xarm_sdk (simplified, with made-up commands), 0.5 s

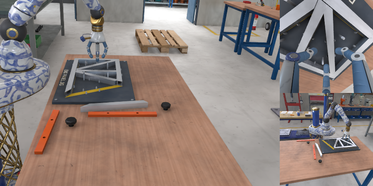R 484 -110 94, 3 3 -100, 73 68 4, 56, tips 0 -36 147, 31 18 147, -31 18 147. Base. Camera -687 -1162 604, 76 49 -42, 56 -82 6
arm.set_servo_cartesian([484.1, -110.2, 94.1, 177.8, 0.0, 132.9])
arm.set_gripper_position(334)
arm.move_thumb(0.0, -36.2, 146.8)
arm.move_index(31.1, 17.9, 147.0)
arm.move_middle(-30.9, 17.9, 146.6)
base.move(0.0, 0.0, 0.0)

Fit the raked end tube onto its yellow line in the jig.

arm.set_servo_cartesian([403.1, -200.7, 93.6, 178.5, 0.3, 134.8])
arm.set_gripper_position(331)
arm.move_thumb(0.0, -36.3, 146.8)
arm.move_index(31.0, 17.7, 147.0)
arm.move_middle(-31.1, 18.3, 146.5)
base.move(-0.1, -0.1, 0.0)
